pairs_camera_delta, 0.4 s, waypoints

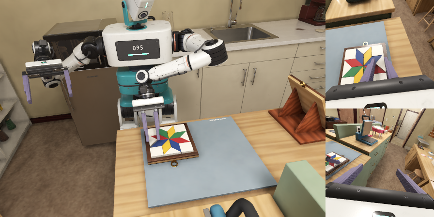R -421 -46 809, 38 82 -44, -90 20 -39, 128. L -41 123 899, 14 99 -5, -99 13 -10, 33. Base. Camera 669, -6 -82 -57

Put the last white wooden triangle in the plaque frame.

L: position x=+0 y=+2 z=+1 grip=+15 | base forward=+0 left=+0 turn_left=+0.0
